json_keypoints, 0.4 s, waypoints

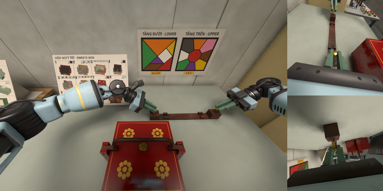R 550 -393 75, -10 84 -54, -99 -13 -1, 12. L 542 -52 74, -11 -84 -54, -99 13 0, 12. Base. Head 0 41. Camera 219 0 451, 75 0 -66, 0 -100 0
{"right": {"points": [562.7, -493.0, 140.1, 566.4, -390.6, 75.6, 534.4, -394.7, 75.4]}, "left": {"points": [554.7, 48.1, 139.0, 525.7, -50.2, 74.4, 557.8, -54.3, 74.3]}, "base": [0.0, 0.0, 0.000], "head": [0.001, 0.724]}

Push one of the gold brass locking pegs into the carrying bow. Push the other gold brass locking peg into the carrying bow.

{"right": {"points": [540.1, -455.4, 198.4, 549.4, -363.4, 121.3, 530.4, -367.4, 116.8]}, "left": {"points": [532.3, 66.1, 197.1, 522.1, -21.9, 115.5, 541.4, -25.9, 120.0]}, "base": [-0.8, 0.0, -0.001], "head": [0.013, 0.722]}
